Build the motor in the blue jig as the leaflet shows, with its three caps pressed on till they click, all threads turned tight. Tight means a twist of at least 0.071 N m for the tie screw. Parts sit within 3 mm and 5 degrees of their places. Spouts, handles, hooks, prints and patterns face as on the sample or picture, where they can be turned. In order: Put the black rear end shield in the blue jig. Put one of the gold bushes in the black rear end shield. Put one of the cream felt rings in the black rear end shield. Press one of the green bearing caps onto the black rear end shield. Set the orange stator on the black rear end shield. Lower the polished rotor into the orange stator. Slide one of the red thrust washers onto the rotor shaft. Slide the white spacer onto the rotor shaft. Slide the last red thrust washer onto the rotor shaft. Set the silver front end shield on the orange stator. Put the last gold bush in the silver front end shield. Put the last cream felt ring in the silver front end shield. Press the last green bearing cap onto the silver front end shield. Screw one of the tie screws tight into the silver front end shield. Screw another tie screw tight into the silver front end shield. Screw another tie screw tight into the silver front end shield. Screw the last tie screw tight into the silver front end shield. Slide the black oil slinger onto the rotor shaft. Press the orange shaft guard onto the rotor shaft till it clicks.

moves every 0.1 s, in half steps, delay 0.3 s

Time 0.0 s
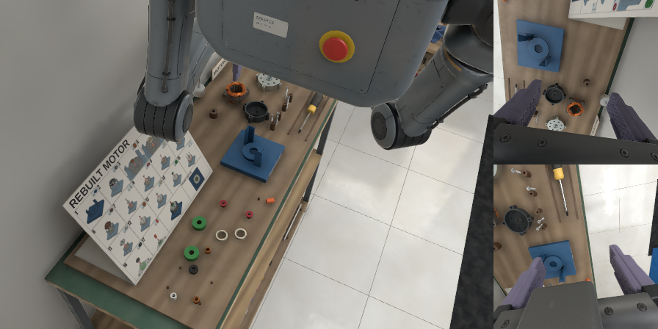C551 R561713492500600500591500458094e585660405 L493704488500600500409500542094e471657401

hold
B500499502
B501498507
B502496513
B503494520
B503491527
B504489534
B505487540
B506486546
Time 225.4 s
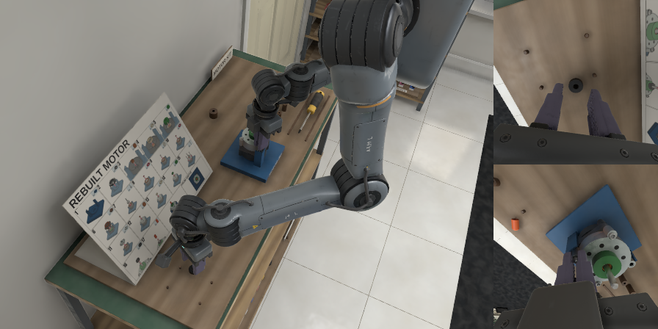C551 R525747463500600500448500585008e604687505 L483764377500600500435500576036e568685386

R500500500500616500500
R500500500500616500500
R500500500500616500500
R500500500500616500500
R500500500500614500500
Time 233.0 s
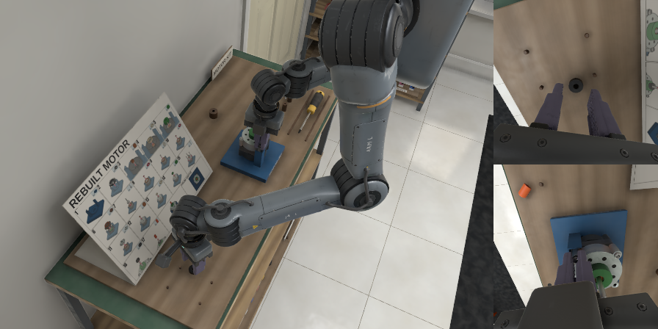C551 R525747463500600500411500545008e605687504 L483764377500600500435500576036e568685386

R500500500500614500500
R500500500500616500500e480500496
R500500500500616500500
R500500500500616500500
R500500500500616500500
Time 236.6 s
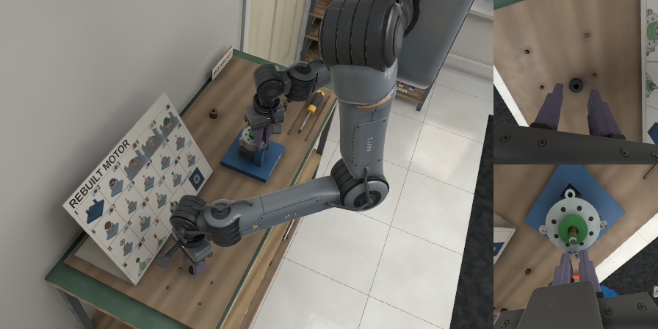C551 R525743463500600500585500553014e603687506 L483764377500600500435500576036e568685386

R500500500500386500500
R500500500500384500500
R500500500500384500500
R500500498500384498500
R500500498500384498500
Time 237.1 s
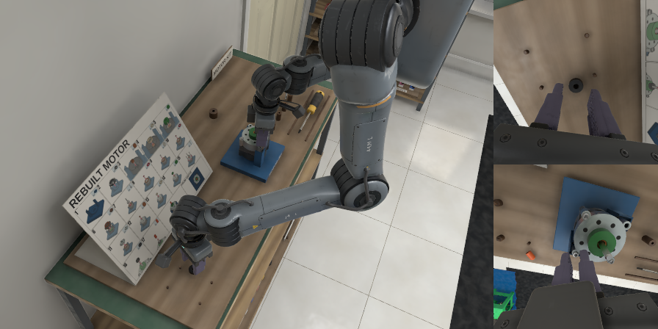C551 R525743463500600500491500600014e605687504 L483764377500600500435500576036e568685386

R498500500500384500500
R500500502500384500500
R500498500500386500500
R500500500500386500500
R500500500500384500500
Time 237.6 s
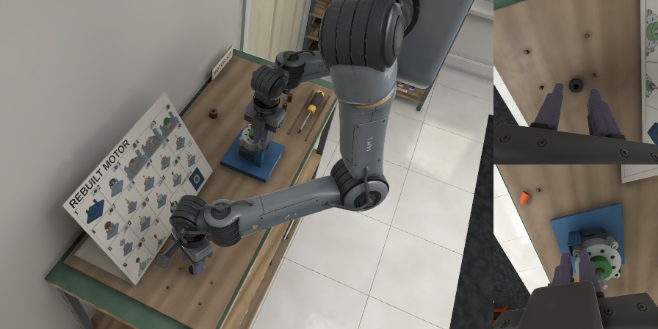C551 R525743463500600500407500536014e605687500 L483764377500600500435500576036e568685386

R500500500500384500500
R500500500500384500500
R500500500500384500500
R500500500500384500500e492498488
R500500500500384500500e500500500
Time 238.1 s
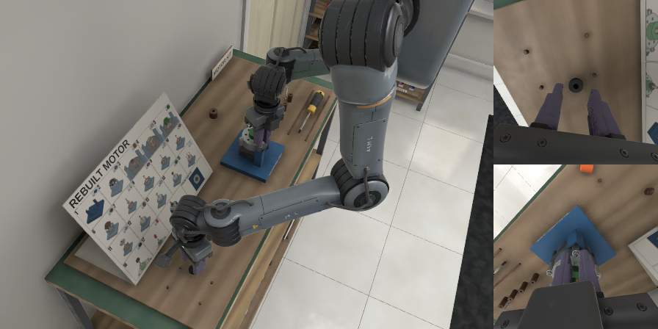C551 R525743463500600500425500434014e602687494 L483764377500600500435500576036e568685386

R500500500500386500500e502500500
R500500500500386500500e500500500
R500504500500390500500e497500503
R500516500500408500500
R500524500500434500493e483504531
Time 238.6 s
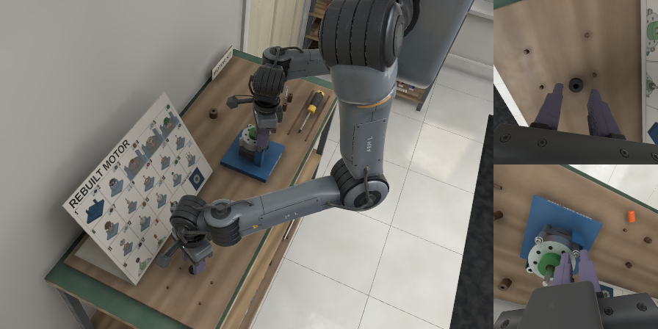C551 R525743463500600500525500403014e600686492 L483764377500600500435500576036e568685386

R500518500500464500500e492502527
hold
hold
hold
hold
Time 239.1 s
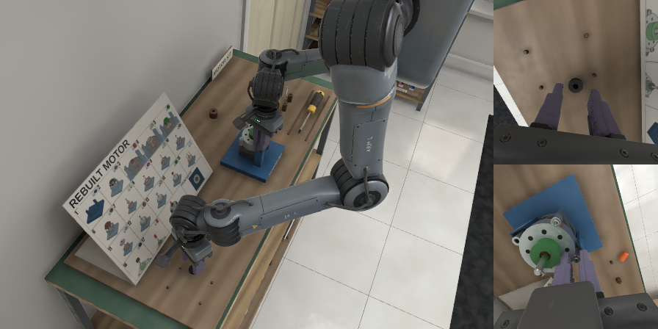C551 R525747463500600500577500437014e597687497 L483764377500600500435500576036e568685386

R500500500500504500500
R500500500500526500497
R500500500500552500500
R500500500500580500500
R500500500500600500500
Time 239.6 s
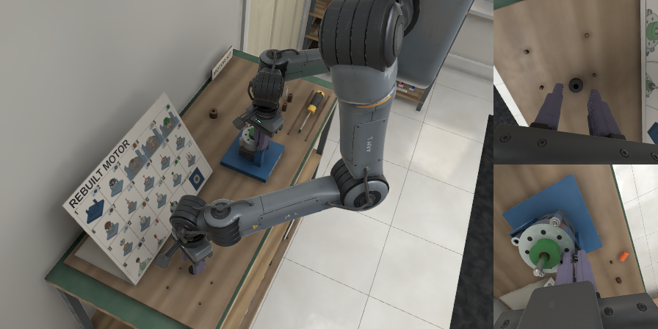C551 R525747463500600500575500434008e597687497 L483764377500600500435500576036e568685386

R500500500500608500500
R500500500500610500500
R500500500500610500500
R500500500500610500500
R500500500500612500500
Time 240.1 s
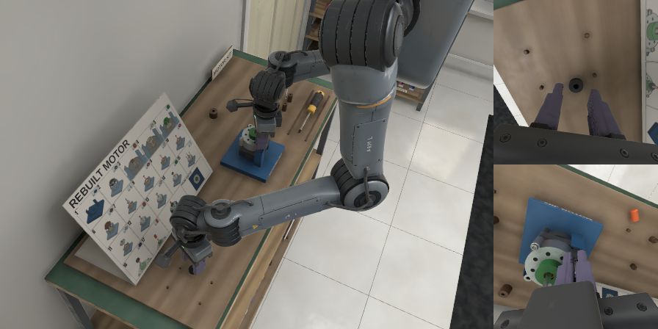C551 R525747463500600500510500400008e602687499 L483764377500600500435500576036e568685386

R500498500500612500500
R500498500500610500500
R500498500500612500500
R500498500500612500500
R500498500500610500500
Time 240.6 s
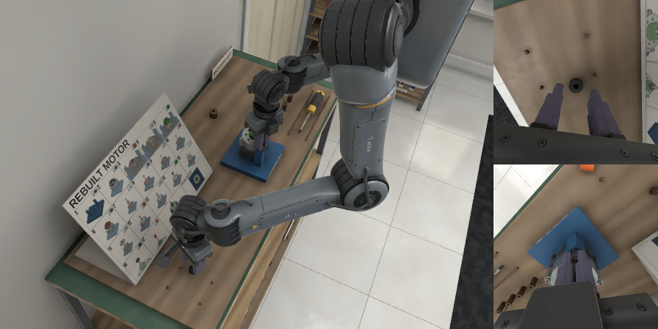C551 R525747463500600500412500452008e605687502 L483764377500600500435500576036e568685386

R500498500500610500500
R500498500500612500500
R500498500500612500500
R500498500500610500500
R500498500500610500500
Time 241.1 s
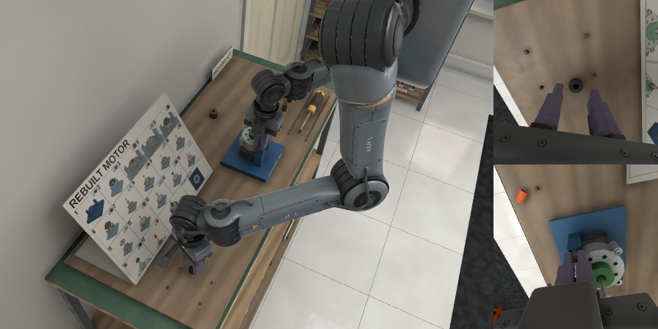C551 R525747463500600500415500553008e605687504 L483764377500600500435500576036e568685386

R500498500500612500500
R500498500500612500500
R500498500500612500500e477500493
R500498500500612500500
R500498500500610500500
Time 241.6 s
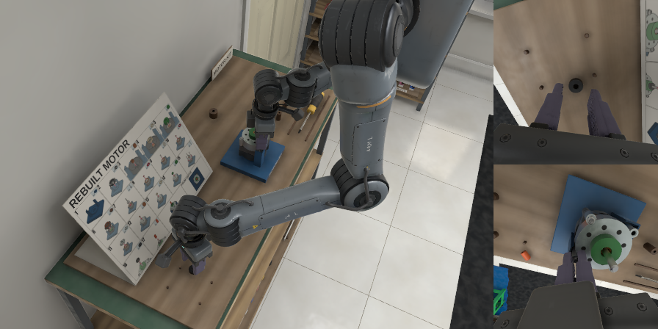C551 R525747463500600500505500600008e602687504 L483764377500600500435500576036e568685386

R500498500500610500500
R500498500500612500500
R500498500500612500500e489500495
R500498500500612500500e500500502
R500498500500612500500e502500502
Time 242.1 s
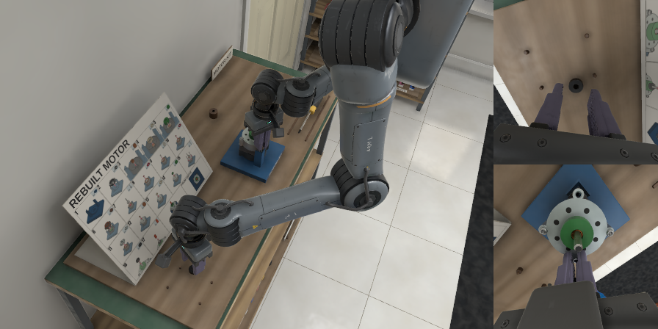C551 R525747463500600500590500544008e596687502 L483764377500600500435500576036e568685386

R500498500500612500500e500500502
R500498500500612500500e500500502
R500498500500612500500e497500503
R500498500500610500500e497500503
R500498500500606500506e496500501
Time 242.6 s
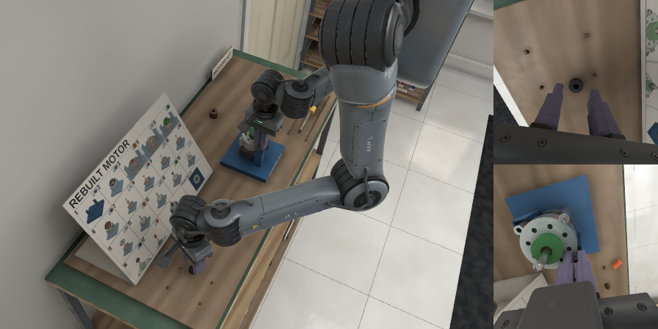C551 R525747463500600500582500443008e595687501 L483764377500600500435500576036e568685386

R500498500500588500500
R500498500500564500500
R500498500500536500500e498500502
hold
hold
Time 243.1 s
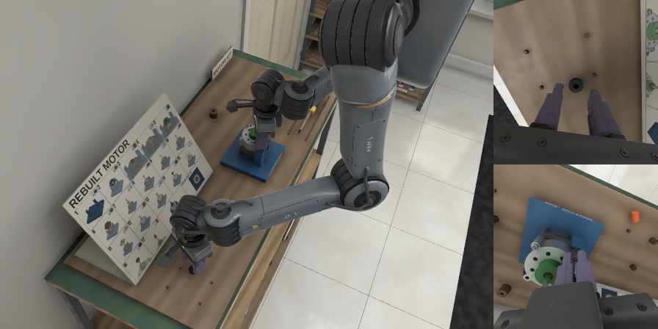C551 R525747463500600500505500400013e594687501 L483764377500600500435500576036e568685386

hold
hold
R500500500
hold
hold
R500488500500476500500
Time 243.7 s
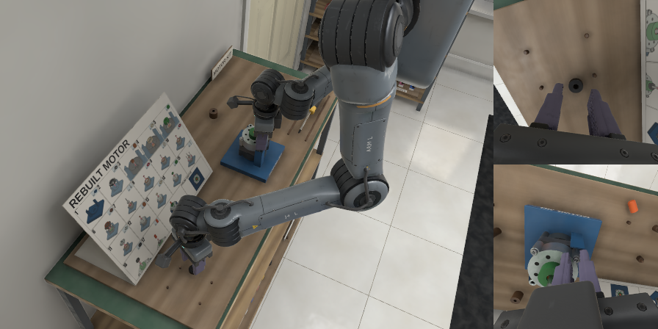C551 R525747463500600500495500400014e594687501 L483764377500600500435500576036e568685386

R500476500500450500500
R500480502500426500500
R500490500500408500500
R500498498500398500500
R500500500500396500500
R500502502498398500500
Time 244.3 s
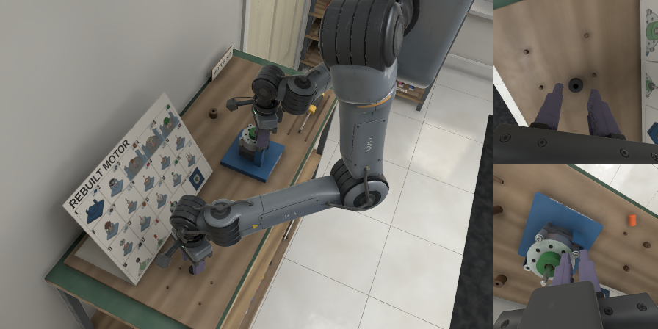C551 R525744463500600500529500404014e593687506 L483764377500600500435500576036e568685386

R500506502498402500500
R500516498500420500500
R500522498500444502493
R500516500500472502500
R502506500500492500500
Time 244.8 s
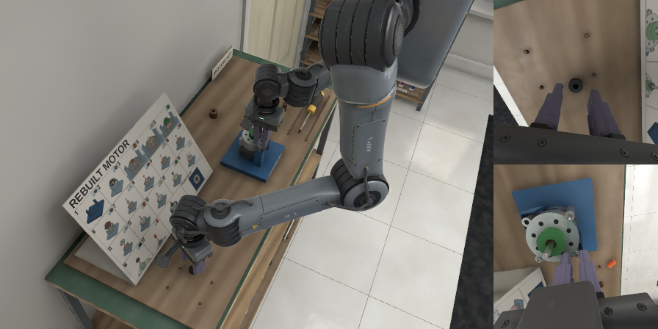C551 R525744463500600500595499469014e600687506 L483764377500600500435500576036e568685386

hold
hold
hold
R500500500500504500497
R500500500500520500500
R500500500500540500500
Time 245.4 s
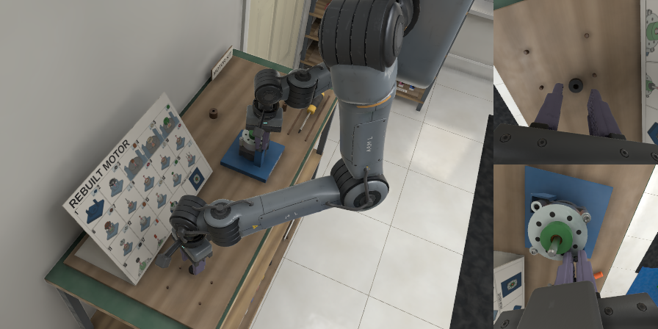C551 R525747463500600500600500496008e602687504 L483764377500600500435500576036e568685386

R500500500500564500500
R500500500500576500500
R500500500500568500500
R500500500500550500506
R500500500500526500500
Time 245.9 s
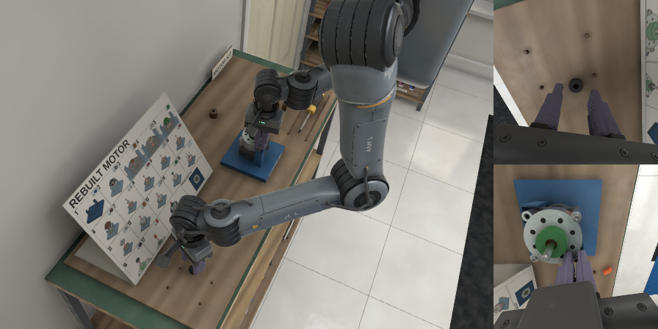C551 R525747463500600500595500468008e601687504 L483764377500600500435500576036e568685386

R500500500500508500500
hold
hold
hold
R500486500500474500500
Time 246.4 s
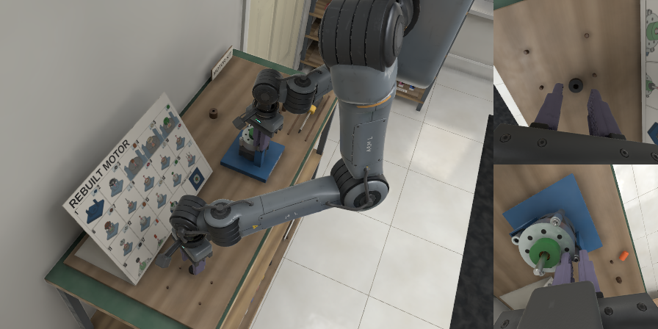C551 R525747463500600500576500435013e599687503 L483764377500600500435500576036e568685386

R500472500500444500500
R500476502500414500500
R500486500500394500500
R502490498500386500500
R502492500500386500500
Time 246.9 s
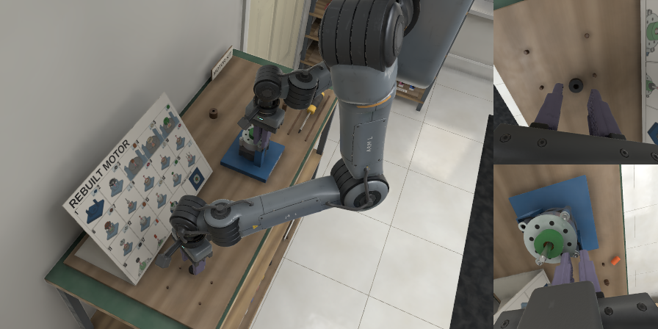C551 R525744463500600500588500452013e598687506 L483764377500600500435500576036e568685386

R500492500500392500500
R500492500500406500500
R505494503500436500500
R513496513500468500509
R530500529500488500500
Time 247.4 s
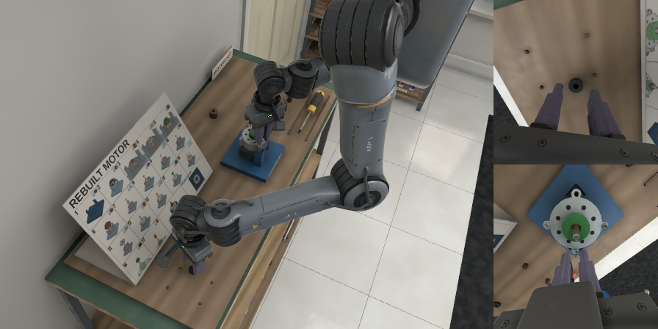C551 R525741463500600500581500558013e603687507 L483764377500600500435500576036e568685386

R543500545
R541502564500502498500
R533504583
R526508594500502500500
R524514602
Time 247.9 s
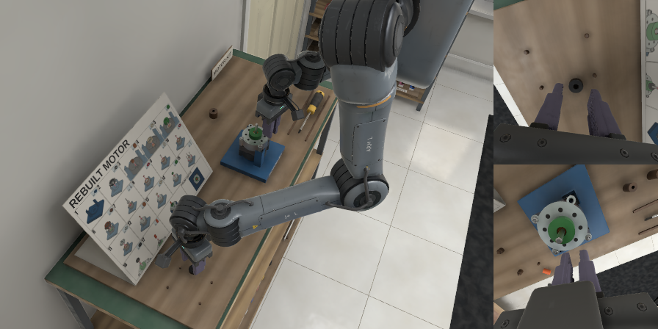C551 R532740470500600500565500576016e611686510 L483764377500600500435500576036e568685386

R524520604500502500500
R524520604500504500500
R524520604
R523522606502502500500
R523522606502502500500
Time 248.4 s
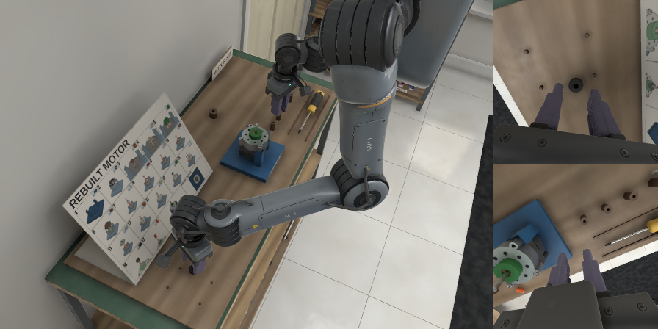C551 R538743494500600499567500575022e627683507 L483764377500600500435500576036e568685386

R524520604502502500500
R522520601
R520520595500502500500
R514516573
R509510549502502500500
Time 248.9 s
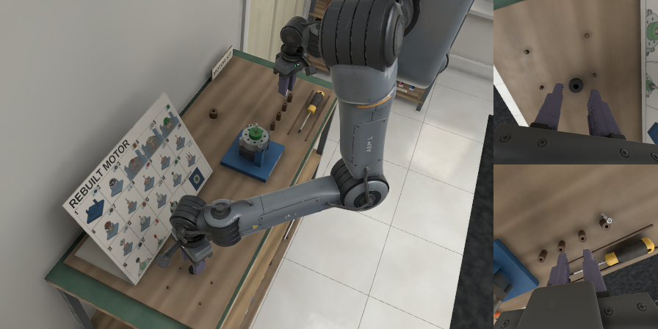C551 R546749526500600500568500573022e629682491 L483764377500600500435500576036e568685386

R505504526
hold
R498500500
hold
hold
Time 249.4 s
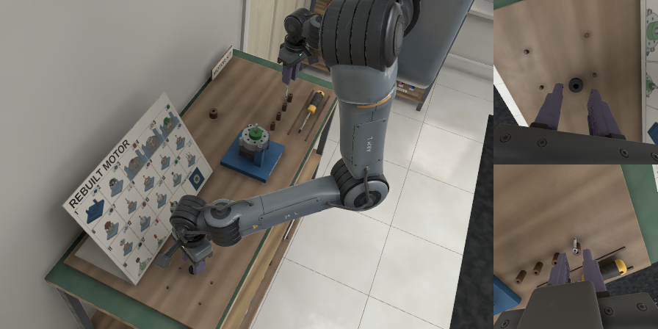C551 R550752541500600500569500572022e621683487 L483764377500600500435500576036e568685386

R500504500500492500500
R498506498500484500500
R498510498500476500500
R498512498500470500500
R500518498500472500500
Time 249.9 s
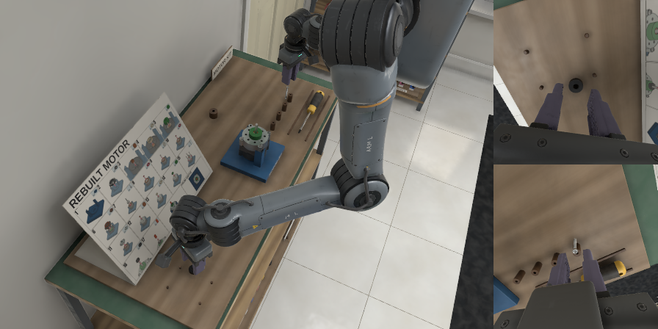C551 R550753541500600500567500574022e622683487 L483764377500600500435500576036e568685386

R500522498500480500500
R500524500500490500500
R500522500
R500514500
hold
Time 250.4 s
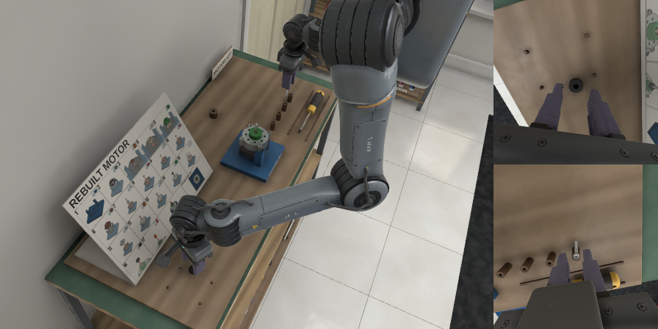C551 R550757540500600500549500587022e622684488 L483764377500600500435500576036e568685386

hold
R500498500500500500484
R500500500
hold
hold
hold
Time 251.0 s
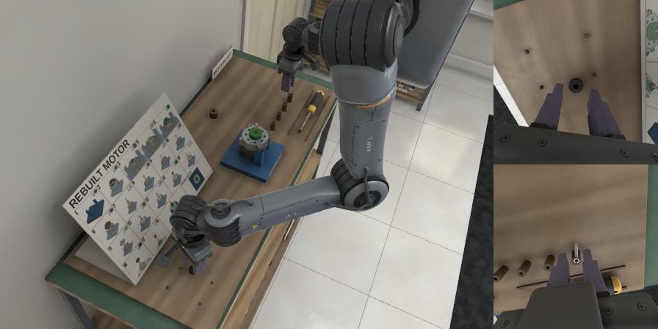C551 R549760540500600500548500588022e621684489 L483764377500600500435500576036e568685386

hold
R500500500500500500497
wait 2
R500478500
R498458498500498500500
R495450493500492500500
R490450481500484500500
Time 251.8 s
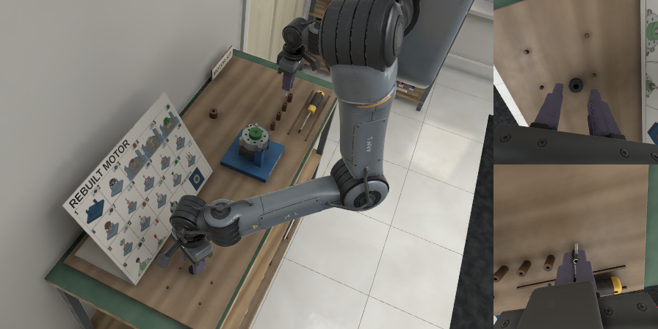C551 R549760540500600500548500588008e621684489 L483764377500600500435500576036e568685386

R478456460500466500500
R468466442500448500500
R459470425500434500500
R454470414498424498500
R448468411498420500500
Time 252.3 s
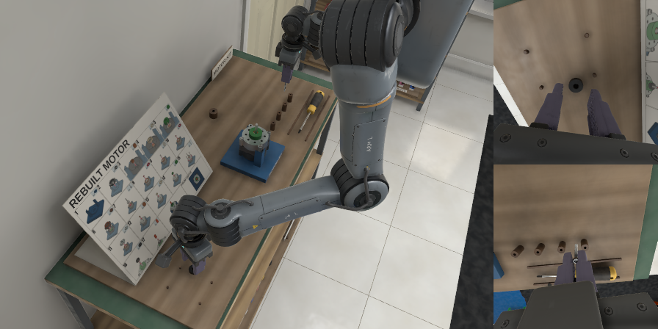C551 R546747534500600500529500596008e624683488 L483764377500600500435500576036e568685386

R448468411500420500500
R451468409500420500500
R450468411498422500500e454510488
R448468411498422500500e446508478
R450468411498422500500
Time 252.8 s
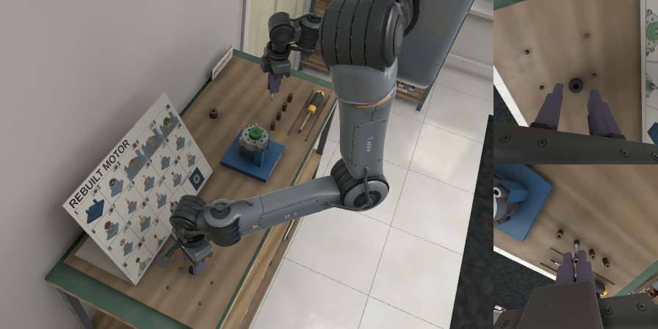C551 R533738510500600501458499591008e622684495 L483764377500600500435500576036e568685386

R456472421500432500500
R465480435500444500500
R477498458498460500500
R485516474498478500500
R496524491500492502500
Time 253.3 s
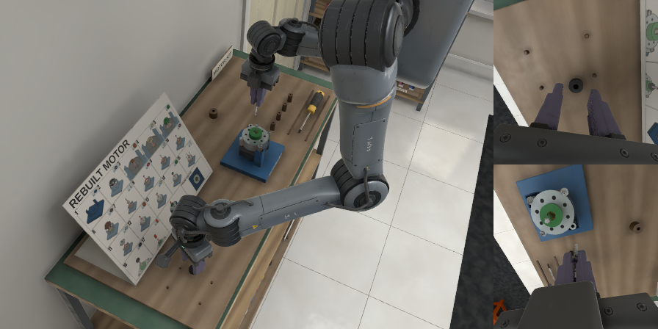C551 R520730487500600501409500542008e608686491 L483764377500600500435500576036e568685386

R502522500500498502500
R502512502
R500504500
hold
hold
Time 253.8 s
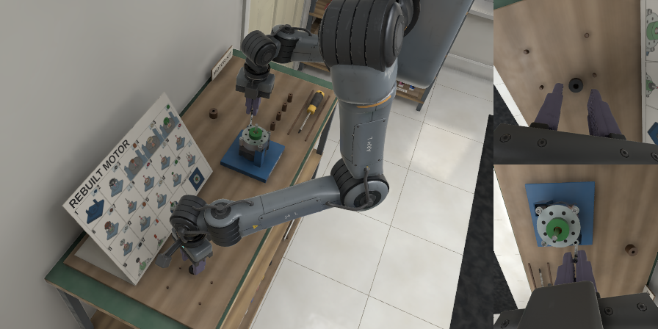C551 R518734483500600500404500528008e605686492 L483764377500600500435500576036e568685386

R502502500
R502504500
R502508500
R500510500
R500516500
R500522500
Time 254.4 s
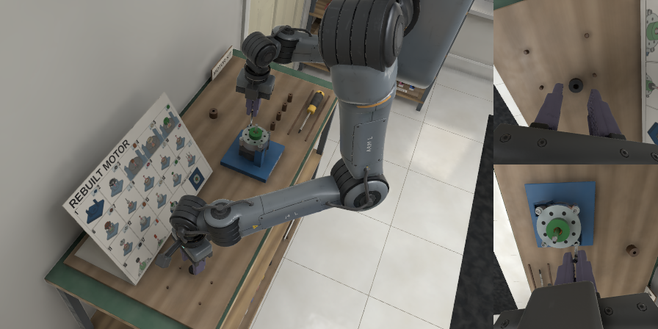C551 R518735483500600500404499528008e605686493 L483764377500600500435500576036e568685386

R500524500
R500522500
R500518498
R500512500
hold
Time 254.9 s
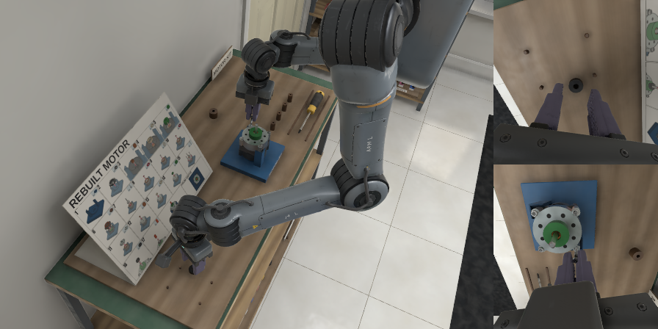C551 R518740483500600500404500528008e605687496 L483764377500600500435500576036e568685386

R500502500
hold
hold
R500506500500454498500
R500510500500408498500
R500510500500392500500
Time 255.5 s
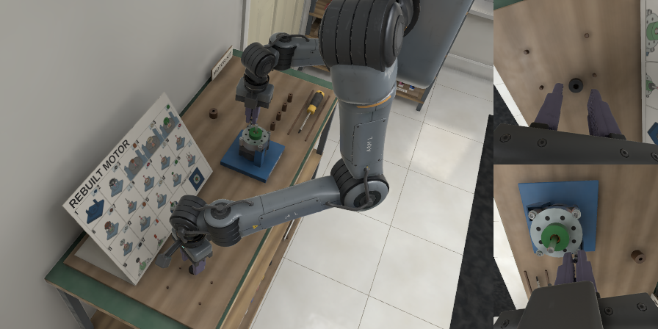C551 R518742482499600500404499528008e605687498 L483764377500600500435500576036e568685386

R500510500500392500500
R500510500500394500500
R500510500500394500500
R500508498498392500500
R500506498498394500500e490500500
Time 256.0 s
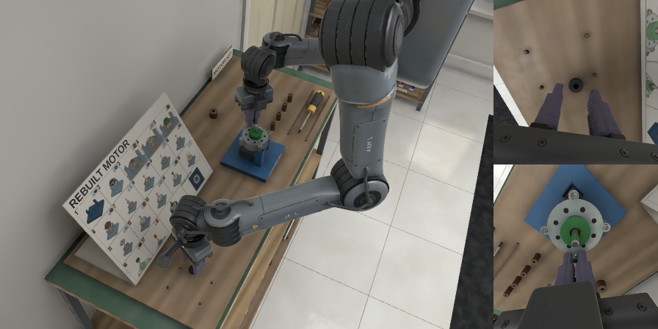C551 R518744482500600501411500455008e601687497 L483764377500600500435500576036e568685386

R500506500500394500500e500502508
R502506498500392500500e500502508
R500504500500392500500e499500504
R502504500500404500504
R502504498500464500500e503500505
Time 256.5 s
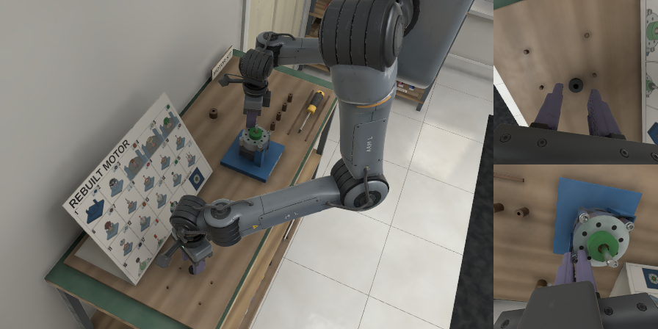C551 R518747482500600500502500400008e597687497 L483764377500600500435500576036e568685386

R500504498500532500500
R502504498500578500500
R500504498498604500500
R500504500498616500500
R500504500500618500500
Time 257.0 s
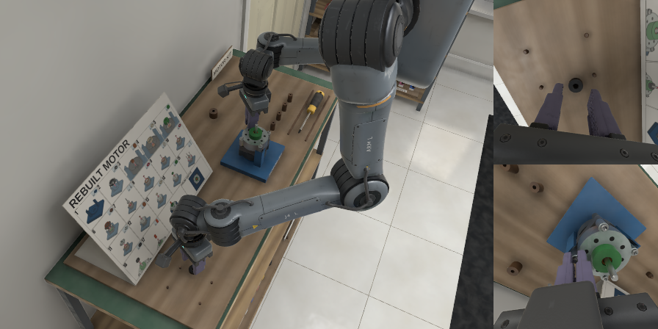C551 R518747482500600500531500405008e598687498 L483764377500600500435500576036e568685386

R500504500500618500500
R502504500500620500500
R502502500500620500500
R502502500500620500500
R502502500500620500500
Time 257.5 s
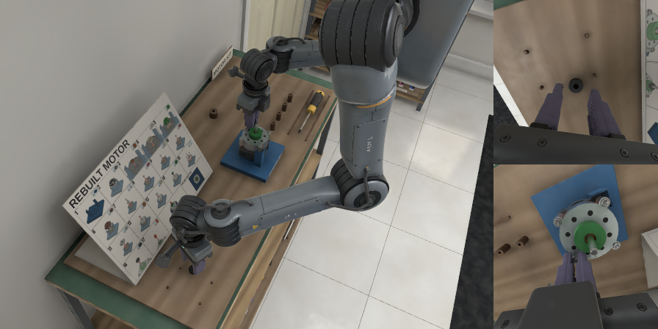C551 R518747482500600500432500427008e603687500 L483764377500600500435500576036e568685386

R502502500500620500500
R502502500500618500500
R502502500500620500500
R504502501500620500500
R504502501500618500500
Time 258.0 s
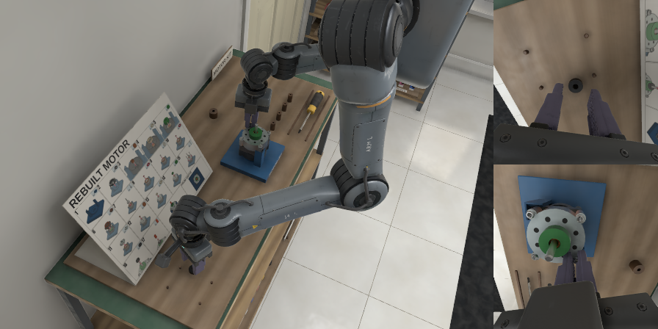C551 R518747482500600501404500528008e606687503 L483764377500600500435500576036e568685386

R502502500500618500500
R504502501500620500500
R504502501500620500500
R504502501500618500500
R504502499500618500500
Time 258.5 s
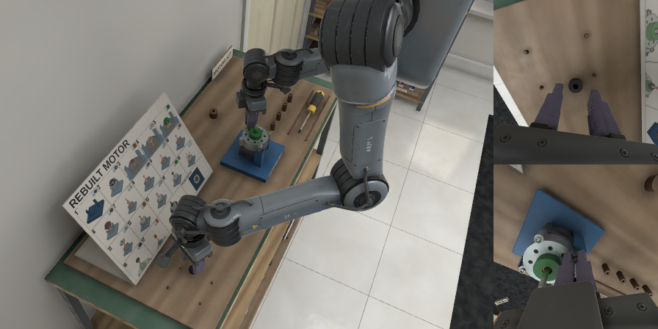C551 R518747482500600500482500598008e605687504 L483764377500600500435500576036e568685386

R502502498498618500500e474500496
R502502498498618500500
R502502498500616500500
R502502498500616500500
R502502498498618500500e488498489
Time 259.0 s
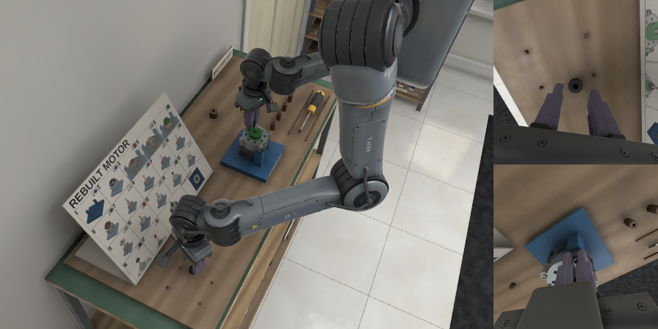C551 R518747482500600500580500560008e600687504 L483764377500600500435500576036e568685386

R502502498498618500500e500498492
R502502498500618500500e503500495
R502502498500616500500e503500497
R500502498500616500500e503500497
R500502498500614500500e500500498
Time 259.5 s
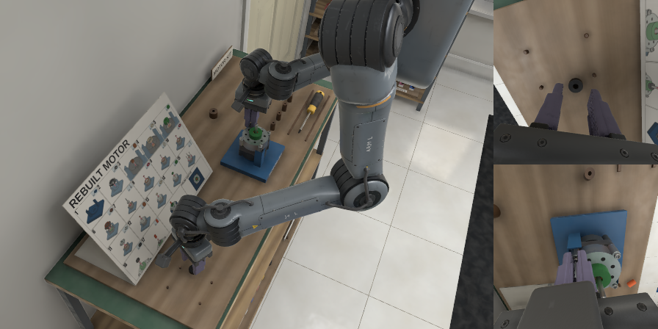C551 R518747482500600500589500455008e595687504 L483764377500600500435500576036e568685386

R500502500500608500510e501500496
R500502500500590500505
R500502500500566500500e498500498
R500502500500536500500
R500502500500512500500
